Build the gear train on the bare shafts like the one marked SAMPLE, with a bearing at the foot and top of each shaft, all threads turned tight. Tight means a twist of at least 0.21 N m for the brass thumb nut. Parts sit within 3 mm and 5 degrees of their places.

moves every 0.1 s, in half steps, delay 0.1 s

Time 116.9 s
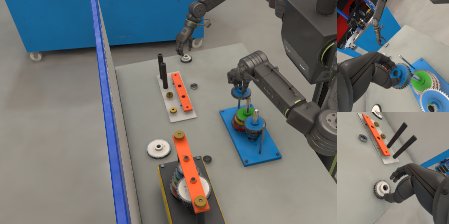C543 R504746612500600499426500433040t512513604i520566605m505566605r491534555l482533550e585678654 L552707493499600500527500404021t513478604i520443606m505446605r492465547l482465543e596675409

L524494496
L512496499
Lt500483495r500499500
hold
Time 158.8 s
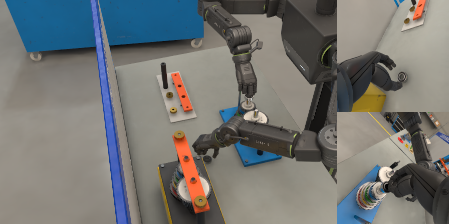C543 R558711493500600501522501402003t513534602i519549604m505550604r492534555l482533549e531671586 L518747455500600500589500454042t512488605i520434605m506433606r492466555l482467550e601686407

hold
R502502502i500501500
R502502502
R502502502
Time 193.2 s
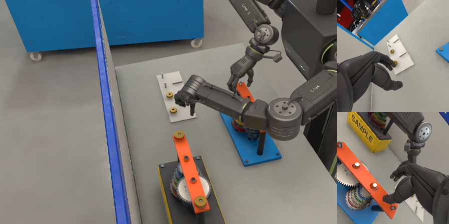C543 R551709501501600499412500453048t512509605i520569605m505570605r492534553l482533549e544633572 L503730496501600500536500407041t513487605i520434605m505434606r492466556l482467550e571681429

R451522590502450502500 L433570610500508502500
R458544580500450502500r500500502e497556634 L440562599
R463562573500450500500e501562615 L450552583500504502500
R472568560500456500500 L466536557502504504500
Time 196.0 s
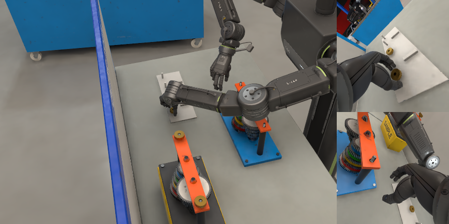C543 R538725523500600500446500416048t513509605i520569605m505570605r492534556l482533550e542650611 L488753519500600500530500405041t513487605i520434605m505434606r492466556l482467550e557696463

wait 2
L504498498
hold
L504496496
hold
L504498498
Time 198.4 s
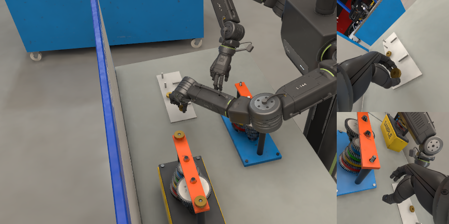C543 R538725523500600500446500416048t513509605i520569605m505570605r492534556l482533550e542650611 L500742509499600500534500406023t513477604i520441605m505443605r492466550l482466545e562689444

L611436416500494498500r500499498l500499499e581458387
L611438416500494498500e591460394
L611438416500494498500e596464407
L611438416500494496500e605466412
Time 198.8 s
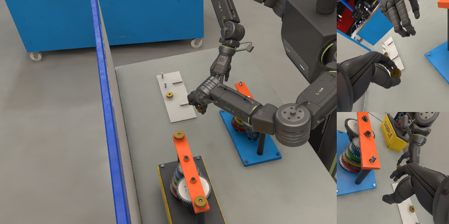C543 R538725523500600500446500416048t513509605i520569605m505570605r492534556l482533550e542650611 L518732496499600500537501407023t513477604i520441605m505443605r492466548l482466543e576681424

L611436418500494496500
L611438418500494498500r499499499l500499499
L609438418498494498500
L609438418498494498500
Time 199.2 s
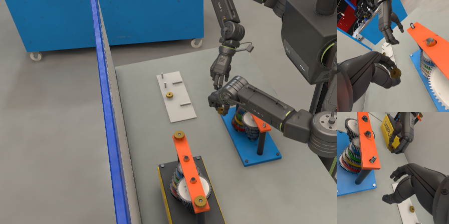C543 R538725523500600500446500416048t513509605i520569605m505570605r492534556l482533550e542650611 L535721482499600501541501409023t513477604i520441605m505443605r491465547l482465543e594676409

L609438418498494498500
L609438418500494498500
L606438420
L593446431500496498500
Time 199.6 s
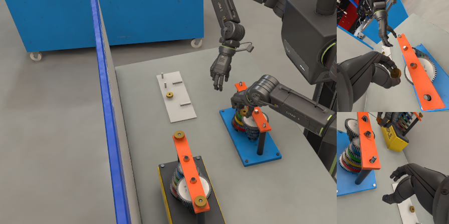C543 R538725523500600500446500416048t513509605i520569605m505570605r492534556l482533550e542650611 L553711468499600500544501410023t513477604i520441605m505443605r491465547l481465543e617674402

L576458445
L550472463498498498500
L530482477
L515490489
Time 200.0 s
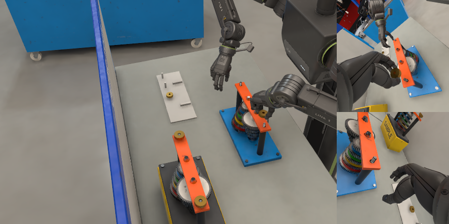C543 R539725523500600500446500416048t513509605i520569605m505570605r492534556l482533550e542650611 L565705459499600500546501411023t513477604i520441605m505443605r491465547l481465543e635674401

L509494495
hold
hold
hold
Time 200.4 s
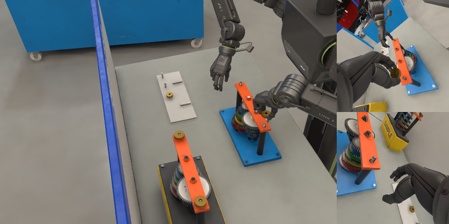C543 R538725523500600500446500416048t513509605i520569605m505570605r492534556l482533550e542650611 L566704458500600500546500411023t513477604i520441605m505443605r491465547l481465543e638674401

hold
hold
L502498504
L499498506
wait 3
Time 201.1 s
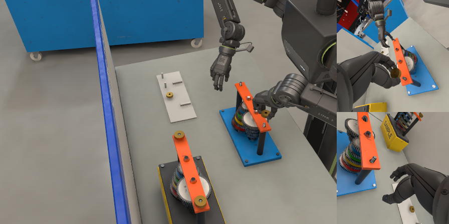C543 R538725523500600500446500416048t513509605i520569605m505570605r492534556l482533550e542650611 L566704458500600500546500411023t513477604i520441605m505443605r491465547l481465543e637674401

hold
L502512500
L502526496
L502534496
L502534498
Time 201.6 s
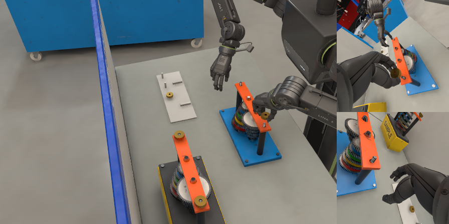C543 R538725523500600500446500416048t513509605i520569605m505570605r492534556l482533550e542650611 L566707458500600500546500411023t513477604i520441605m505443605r491465547l481465543e638674401

L502530500
L502524502
hold
hold
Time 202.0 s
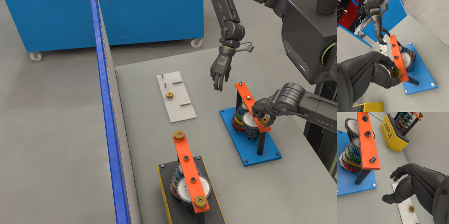C543 R538725523500600500446500416048t513509605i520569605m505570605r492534556l482533550e542650611 L566712457500600500546500411023t513477604i520441605m505443605r491465547l481465543e639675401

hold
L502500502
hold
hold
L502504502
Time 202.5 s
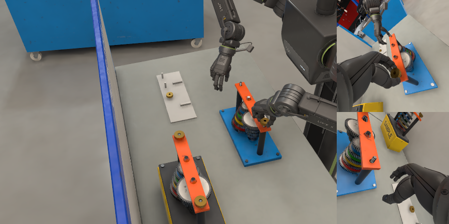C543 R538725523500600500446500416048t513509605i520569605m505570605r492534556l482533550e542650611 L566712457500600500546500411023t513477604i520441605m505443605r491465547l481465543e639675401

L502510502
Lt503484495i498510497r500499500
hold
hold
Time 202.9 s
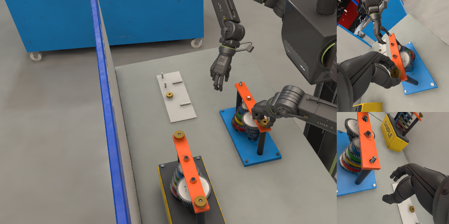C543 R538725523500600500446500416048t513509605i520569605m505570605r492534556l482533550e542650611 L565714457500600500546500411023t514477604i520442605m505443605r491464547l481465543e639675401

hold
R483506508500492500500t500501500m500499500
R462514516500482500500t500508499i499496500m500496499r500500499l500500499e506512523
R435524528500470500500t500502500i500498500m500498500r500499500l501500500e507532535
R416530536500460500500t500505500i500497500m500497500l501500500e506548543
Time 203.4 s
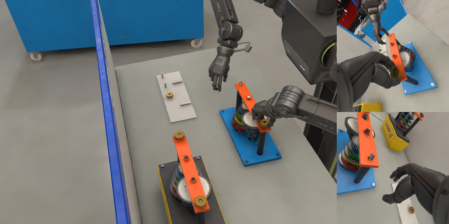C543 R536726523500600500450500414045t513511604i520568605m505568605r492534555l482533550e542650612 L565714457500600500546500411023t514477604i520442605m505443605r491464547l481465543e639675401

R404536541500454500500t500499500i500499500m500499500l500500501e502554536
R395536542498452500500e498558524
R393536542498452502500r500501500
R394536540498452502500 Lt501483495i499509498m500507498
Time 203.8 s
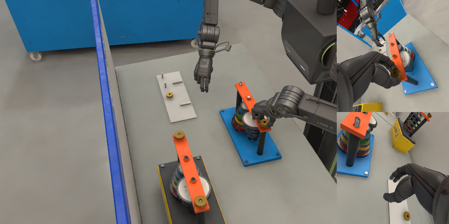C543 R521732530501600501472502404041t513513604i520566605m505566605r492533556l482533550e543658618 L565714458500600500546500411023t514478604i520442605m505443605r491464547l481465543e639675401

R397536542498450502500
R397538542498450502500
R397538542498450502500
R400536540498452502500
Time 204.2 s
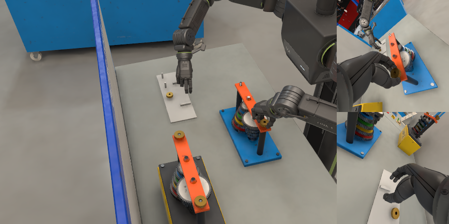C543 R503738536501600501499501400041t513512604i520566605m505566605r492534556l482533550e540671618 L565714457500600500546500411023t513477604i520442605m505443605r491464547l481465543e639675401

R412532536498458502500e472548433
R429526529498466502500
R452518519500476502500
R473510513500484502500
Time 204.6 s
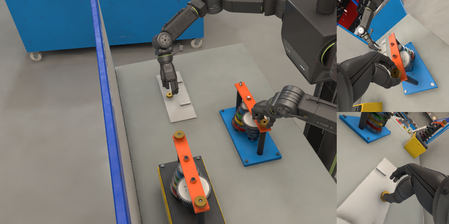C543 R487743542501600500523499403041t513512604i520566605m505566605r492534556l482533550e536681608 L565714457500600500546500411023t513477604i520442605m505443605r491464547l481465543e639675401

R487504507
hold
hold
hold
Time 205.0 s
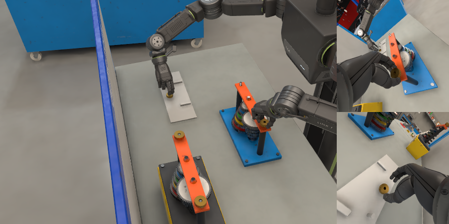C543 R484745543501600499530499405041t513512604i520566605m505566605r492534556l482533550e534683603 L565714457500600500546500411023t513477604i520442605m505443605r491464547l481465543e639675401

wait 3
R502498504
hold
R502498504
hold
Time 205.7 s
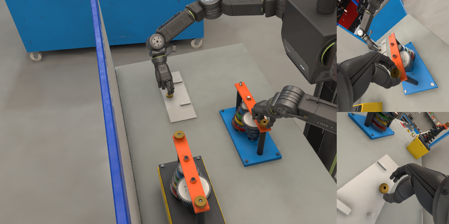C543 R483745544500600500530500405041t513512604i520566605m505566605r492534556l482533550e534683603 L565714457500600500546500411023t513477604i520442605m505443605r491464547l481465543e639675401

hold
R502516502
R502532502
R502540502
R502536502
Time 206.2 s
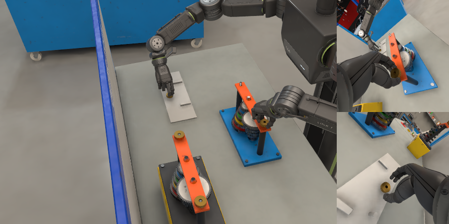C543 R483748544500600500530500405041t513512604i520566605m505566605r492534556l482533550e534684603 L565714457500600500546500411023t513477604i520442605m505443605r491464547l481465543e639675401

R504528500
R504518500
hold
hold
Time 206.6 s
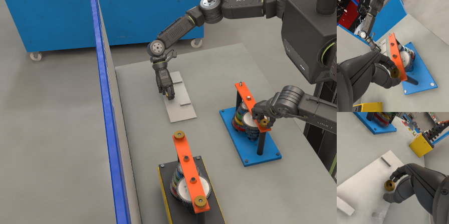C543 R484753544500600500530500405041t513512604i520566605m505566605r492534556l482533550e534687602 L565714457500600500546500411023t513477604i520442605m505443605r491464547l481465543e639675401

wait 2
R502498500500498500500t500506500i500495500m500495500
Rt500511500i500489500m500489500
Rt500512500i500488500m500489500
Rt500501500i500499500m500501500
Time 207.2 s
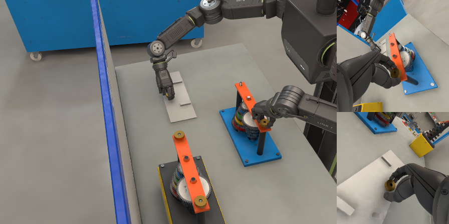C543 R483753544500600500531500405031t513517604i520561605m505561605r492534556l482533550e534687601 L565714457500600500546500411023t513477604i520442605m505443605r491464547l481465543e639675401

Rt500506499i499498499m500499499r500500499l500500499
Rt501514496i499495498m500495498r500500497l500500498
R502496502t501514496i499493498l501500498
R502492500i499493498l501500498
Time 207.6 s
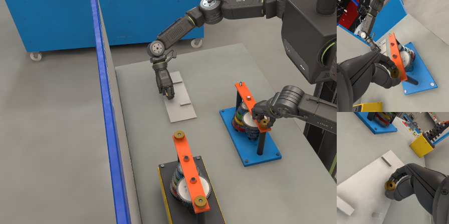C543 R483753544500600500531500405024t513521604i520558605m505558605r492534554l482533550e534687601 L565714457500600500546500411023t513477604i520442605m505443605r491464547l481465543e639675401

R510478499500498502500t501513497i499491498m500493498r500500498l501500498
R523462492500496502500r500500498l500500498e498474516
R550448481500492500500t502514497r499500498l500500498e505460531
R575438469500488500500
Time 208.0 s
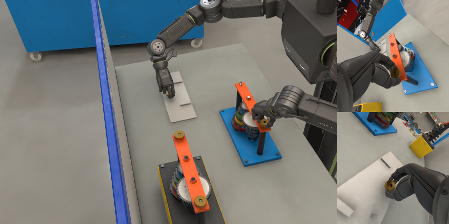C543 R485750543500600500532500405023t512521604i520558605m506557605r492534552l483533547e534686603 L565714458500600500546500411023t513477604i520442605m505443605r491464547l481465543e639675401

R596432459500484500500t502516496m499493498r500500498l500500498
R607428454500482500500t502517495i499491498
R611426453500480498500r500501498l500501498e510456523
R613426453500480498500m500493497r500501498e507456515
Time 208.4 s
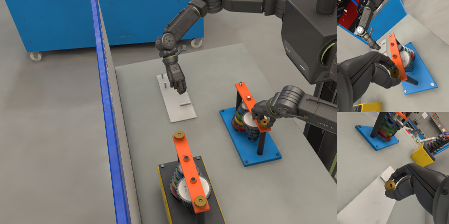C543 R498740537499600500539501408023t513522604i520558605m505557605r492534549l482533545e536678609 L565714458500600500546500411023t513477604i520442605m505443605r491464547l481465543e639675401

R613426453500480498500e504454504
R613428453498480498500e504458502
R613428453498480498500e501456492
R613428453500480498500r499501499l500501499
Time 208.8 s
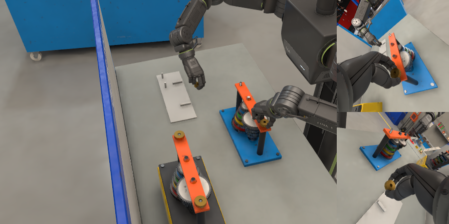C543 R516728529499600500549501413023t513522604i521558605m505557605r492535548l482534544e537670612 L565714457500600500546500411023t513477604i520442605m505443605r491464547l481465543e639675401

R613428453500480498500
R613428453500480500500
R611428453498480500500
R607430454498482498500e496454461
